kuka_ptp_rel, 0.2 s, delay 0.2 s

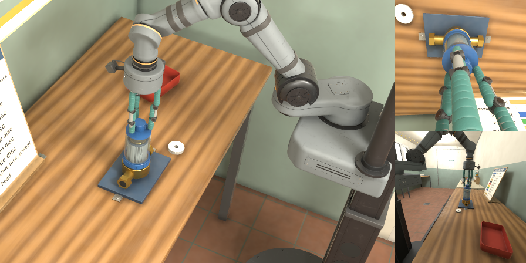R joints -35 13 33 93 -17 63 139, 553 241 200, 0 0 -100, -73 69 0, 46. Torso joints 825. Camera 17 1475 1394, 21 -71 -67, -92 -38 12

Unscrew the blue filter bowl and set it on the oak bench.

PTP_REL {A1 0.07, A2 -0.08, A3 -0.01, A4 0.01, A5 0.02, A6 -0.01, A7 -0.36}
GRIP(28.3)
